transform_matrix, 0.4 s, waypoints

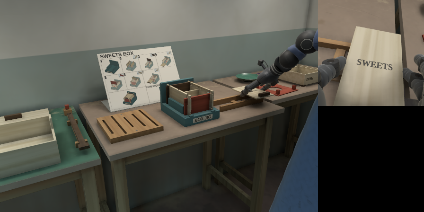R 881 -592 63, 71 -1 -71, 7 -99 9, 115, tips 0 -57 179, 15 90 178, -15 70 179. Base. Camera -26 364 467, 84 -40 -35, -44 -89 -4
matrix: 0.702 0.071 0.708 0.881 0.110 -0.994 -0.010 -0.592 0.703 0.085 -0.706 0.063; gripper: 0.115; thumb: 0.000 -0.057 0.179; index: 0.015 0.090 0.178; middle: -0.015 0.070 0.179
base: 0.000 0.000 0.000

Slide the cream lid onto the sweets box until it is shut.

matrix: 0.709 0.079 0.700 0.789 0.118 -0.993 -0.007 -0.482 0.695 0.087 -0.714 0.096; gripper: 0.100; thumb: 0.000 -0.043 0.178; index: 0.015 0.091 0.178; middle: -0.015 0.051 0.180
